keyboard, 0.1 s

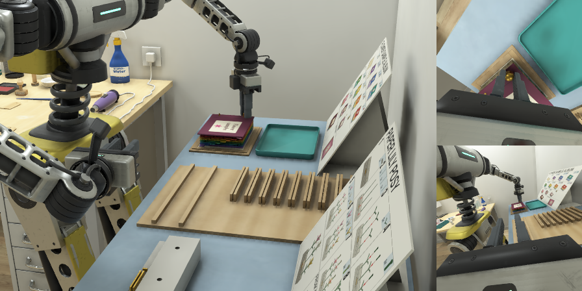R -173 381 978, 23 0 97, 97 0 -23, 24. L 73 531 1619, 0 100 0, 36 0 -93, 17. Base. Camera 585, -1 36 93, 100 1 0

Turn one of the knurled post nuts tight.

L> e9 x17
